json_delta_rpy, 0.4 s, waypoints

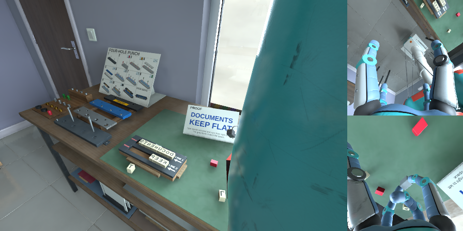R 99 -539 73, 0 -1 -100, 6 -100 1, 73, tips 0 -104 100, 17 0 125, 0 -17 79, -16 0 124. L 347 -67 477, 0 0 -100, 0 -100 0, 126, tips 0 73 123, 73 0 123, 0 -73 123, -73 0 123. Base. Head -60 32. Camera 120 -78 466, 42 -73 -53, -87 -50 0

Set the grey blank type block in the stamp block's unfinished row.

{"right": {"position": {"x": 106.1, "y": 60.0, "z": 9.8}, "rotation": {"roll": 0.4, "pitch": -0.3, "yaw": 30.7}, "thumb": {"thumb_x": 0.0, "thumb_y": -0.6, "thumb_z": 0.4}, "index": {"index_x": -5.9, "index_y": 0.0, "index_z": -2.1}, "middle": {"middle_x": 0.0, "middle_y": 0.2, "middle_z": 0.4}, "ring": {"ring_x": 6.0, "ring_y": 0.0, "ring_z": -2.3}}, "left": {"position": {"x": 0.2, "y": 0.0, "z": -0.1}}, "base": {"forward": -0.1, "left": 0.0, "turn_left": 0.0}}
